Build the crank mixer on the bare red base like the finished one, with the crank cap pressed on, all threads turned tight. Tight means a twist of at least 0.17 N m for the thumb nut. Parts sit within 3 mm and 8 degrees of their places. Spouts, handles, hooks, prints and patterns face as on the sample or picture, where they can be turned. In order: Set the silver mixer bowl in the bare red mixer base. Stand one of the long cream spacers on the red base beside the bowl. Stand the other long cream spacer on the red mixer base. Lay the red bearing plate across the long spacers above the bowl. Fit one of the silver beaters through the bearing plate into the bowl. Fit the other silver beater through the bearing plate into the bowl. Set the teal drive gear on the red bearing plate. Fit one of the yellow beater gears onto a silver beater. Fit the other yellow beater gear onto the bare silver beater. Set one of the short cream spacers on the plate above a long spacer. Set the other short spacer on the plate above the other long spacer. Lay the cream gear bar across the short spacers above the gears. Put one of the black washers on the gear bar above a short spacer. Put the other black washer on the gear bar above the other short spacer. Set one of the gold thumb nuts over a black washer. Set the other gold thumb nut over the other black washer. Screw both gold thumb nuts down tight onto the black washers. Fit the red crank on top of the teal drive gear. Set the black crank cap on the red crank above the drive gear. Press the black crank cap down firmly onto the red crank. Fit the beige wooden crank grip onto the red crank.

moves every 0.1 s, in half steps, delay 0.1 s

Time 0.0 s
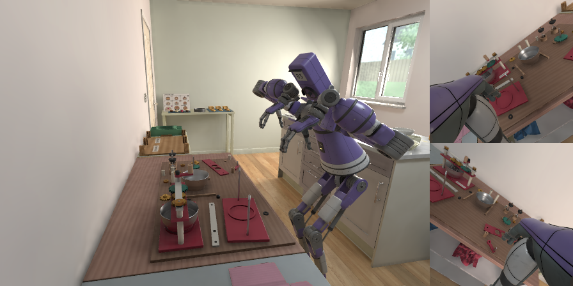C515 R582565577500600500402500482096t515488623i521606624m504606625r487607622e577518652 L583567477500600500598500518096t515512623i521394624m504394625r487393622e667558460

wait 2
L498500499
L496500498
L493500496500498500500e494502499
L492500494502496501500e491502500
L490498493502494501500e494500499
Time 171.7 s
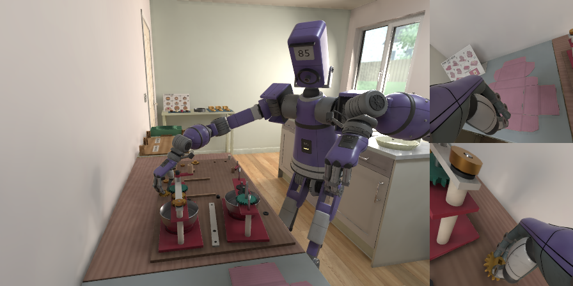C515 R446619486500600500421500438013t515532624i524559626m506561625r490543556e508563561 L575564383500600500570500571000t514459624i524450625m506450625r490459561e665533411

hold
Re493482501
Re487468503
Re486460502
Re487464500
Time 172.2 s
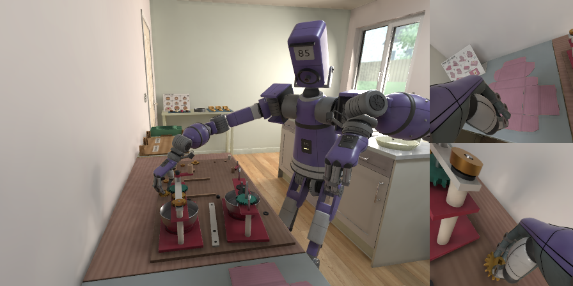C515 R446619485500600500421500438013t515532624i524559626m506561625r490543556e506558562 L575564383500600500570500571000t514459624i524450625m506450625r490459561e665533411

Re487462498
Re489464495
Re491462496
Re493464492
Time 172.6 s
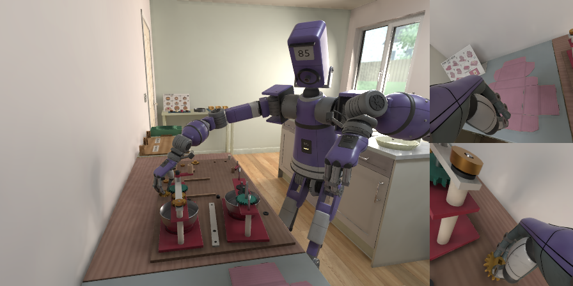C515 R446619485500600500421500438013t515532624i524559626m506561625r490543556e504550561 L575564383500600500570500571000t514459624i524450625m506450625r490459561e665533411

Re492466489
Re493464488
Re494464486
hold
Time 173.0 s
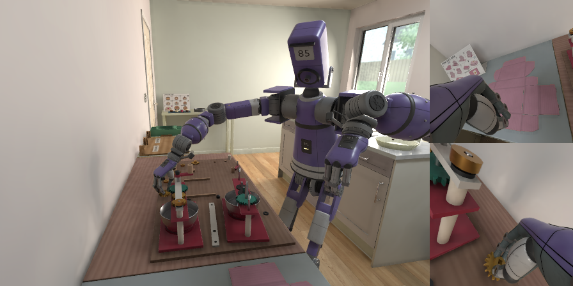C515 R446619486500600500421500439013t515532624i524559626m506561625r490543556e503543559 L575564383500600500570500571000t514459624i524450625m506450625r490459561e665533411

hold
Re500494496
hold
hold
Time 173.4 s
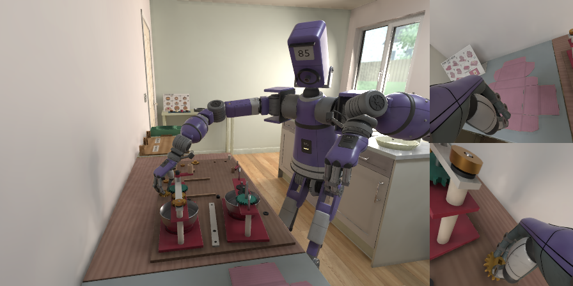C515 R446619486500600500421500438013t515532624i524559626m506561625r490543556e503541558 L575564383500600500570500571000t514459624i524450625m506450625r490459561e665533411

R500496500
R500472500
R500442500
R500412500
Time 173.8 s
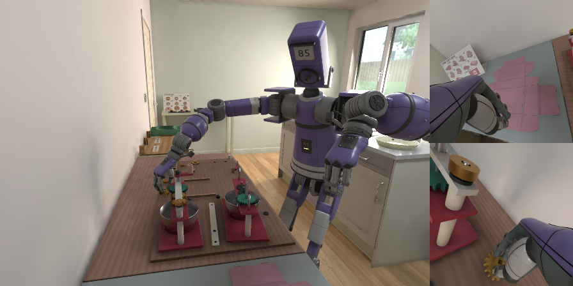C515 R446616485500600500421500438013t515532624i524559626m506561625r490543556e503540559 L575564383500600500570500571000t514459624i524450625m506450625r490459561e665533411

R500394500
R501384498e500446518
R506384496e502444514
R521392490502498501500
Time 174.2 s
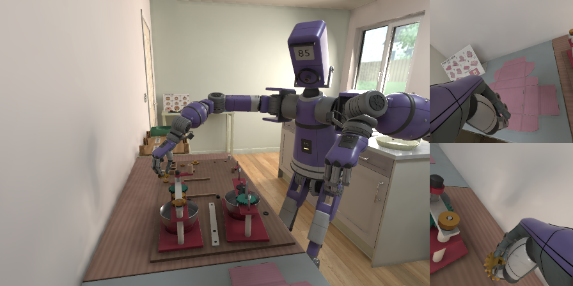C515 R446591485500600500421500438013t515532624i524559626m506561625r490543556e503528564 L575564383500600500570500571000t514459624i524450625m506450625r490459561e665533411

R534410485503494499500
R535434484500480500500
R529462485500468500500
R529480485500462500500
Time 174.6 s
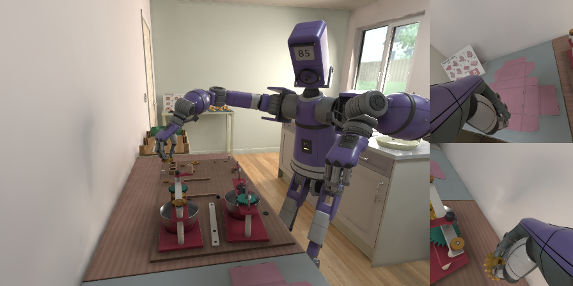C515 R453577482499600500429500429013t515532624i524559626m506561625r490543556e503523567 L575564383500600500570500571000t514459624i524450625m506450625r490459561e665533411

R532484485500460500500
R537488483499460497500
R540492482499458497500e500500500
R543494481500458500500
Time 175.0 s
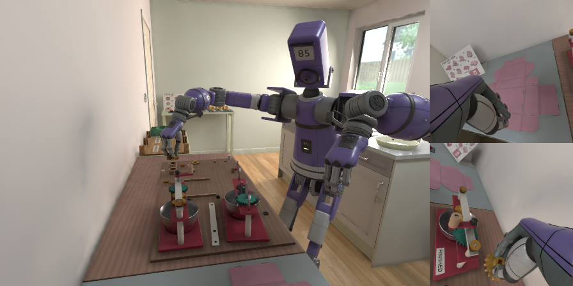C515 R460574479500600500453500412013t515532624i524559626m506561625r490543556e503524568 L575564383500600500570500571000t514459624i524450625m506450625r490459561e665533411

R544496479500460500500
R546498478500460500500
R546500478500460500500
R547500476500460500500t502510497m500494498
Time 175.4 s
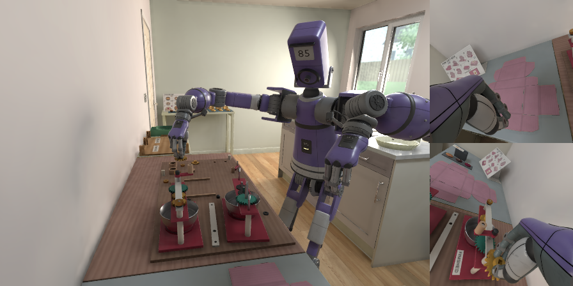C515 R469573475499600500479500402013t515532624i524559626m506561625r490543556e503525566 L575564383500600500570500571000t514459624i524450625m506450625r490459561e665533411

R547500476498460499500
R546500478498460499500
R545500480500462500500
R546498478500462500500
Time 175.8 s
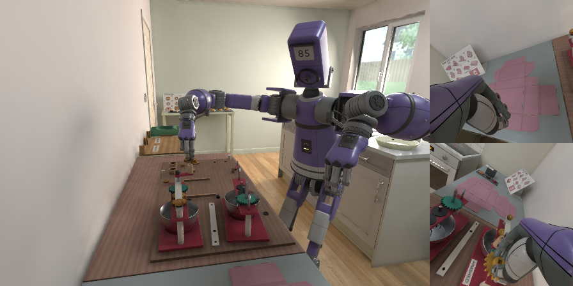C515 R479573470499600499508499400013t516532624i524559626m507561626r490543556e503527563 L575564383500600500570500571000t514459624i524450625m506450625r490459561e665533411

R547498476501460498500e501498471
R546500478501460498500e500500469
R546498478500460500500t500509497
R546502478500460500500
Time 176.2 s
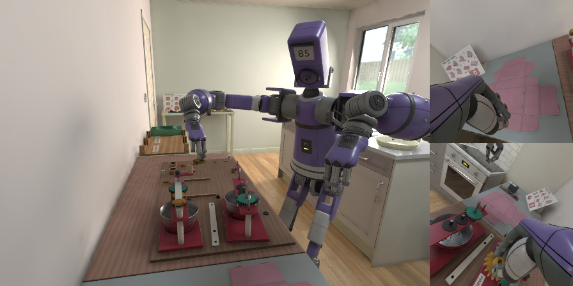C515 R489573466500600499535500407013t516532624i524559626m507561626r490543556e503528557 L575564383500600500570500571000t514459624i524450625m506450625r490459561e665534411

R547496476500460500500
R549500477500460500500
R548500479500460500500
R546500478500460500500
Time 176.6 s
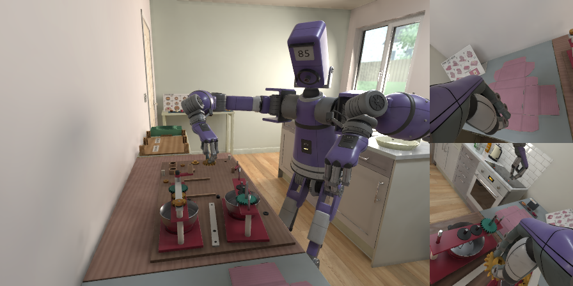C515 R499573461500600499561499421013t516532624i524559626m507561626r490543556e503530549 L575564383500600500570500571000t514459624i524450625m506450625r490459561e665534411

R545498477500460500500e509498455
R546500478500460500500
R548498479500460500500
R546500478500462500500
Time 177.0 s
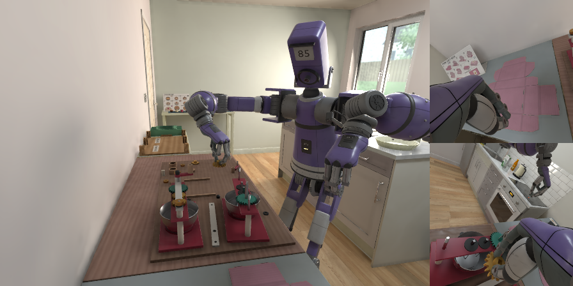C515 R507573457500600499578499438013t516532624i524559626m507561626r490543556e504529542 L575564383500600500570500571000t514459624i524450625m506450625r490459561e665534411

R547500476500460500500t499509498
R545500477500462500500
R544502479500462500500
R540506482500460500500e524498447
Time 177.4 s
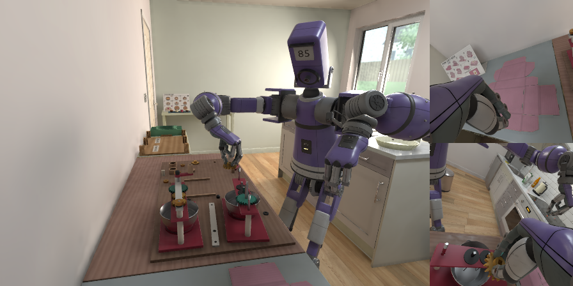C515 R518573452500600498594499465013t515532624i524558626m507561626r490543556e509531529 L575564383500600500570500571000t514459624i524450625m506450625r490459561e665534411

R537512483500460500500
R535518484500464500500
R531530486502470501500
R525542490500482500500
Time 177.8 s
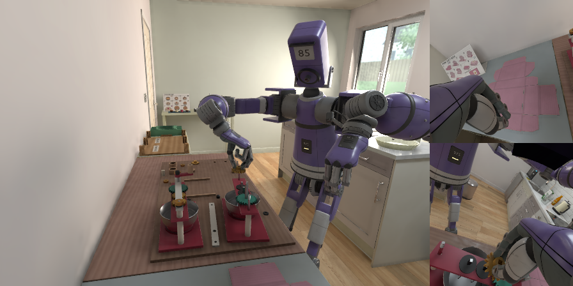C515 R524576449501600499599499488013t515532624i524558626m507561626r490543556e513531521 L575564383500600500570500571000t514459624i524450625m506450625r490459561e665533411

R521556490500492500500
R512560495
R504550497
R500530500
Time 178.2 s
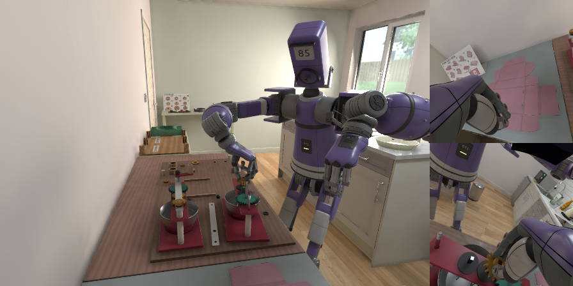C515 R528588448501600499600499494013t515532624i524558626m507561626r490543556e515538517 L575564383500600500570500571000t514459624i524450625m506450625r490459561e665533411

hold
hold
hold
R500500500500502500500e496494503
R500500500499502497500e496494503
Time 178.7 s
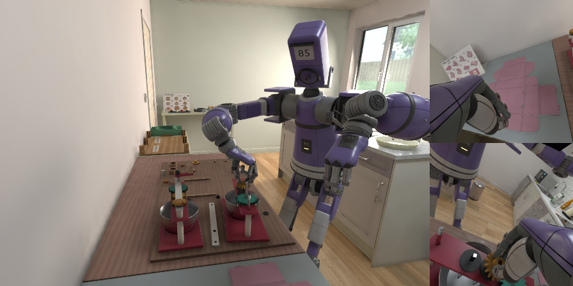C515 R528589448501600499600499494013t515532624i524558626m507561626r490543556e515539517 L575564383500600500570500571000t514459624i524450625m506450625r490459561e665533411

R502502501499504497500
R502500501499504497500
R502502501
R501504498501502498500
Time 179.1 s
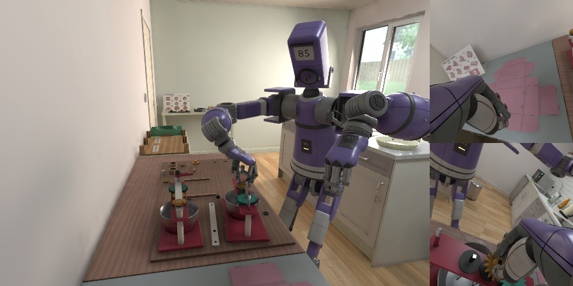C515 R528589448502600498600498491013t515532624i524558626m507561626r490543556e514539518 L575564383500600500570500571000t514459624i524450625m506450625r490459561e665533411

R501508498501502498500
R500510500
R499508502
hold
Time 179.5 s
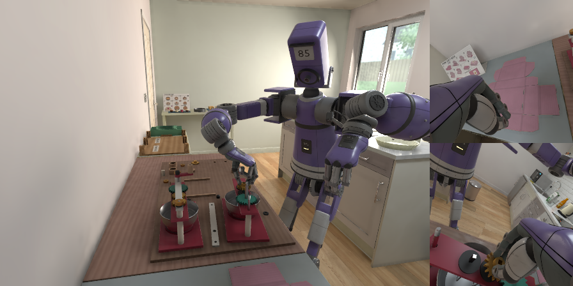C515 R528591448503600499599497490013t515532624i524558626m507561626r490543556e514540518 L575564382500600500570500571000t514459624i524450625m506450625r490459561e665533411

hold
hold
R503502499500504500500
R503506499500510500500
R500508500500512500500
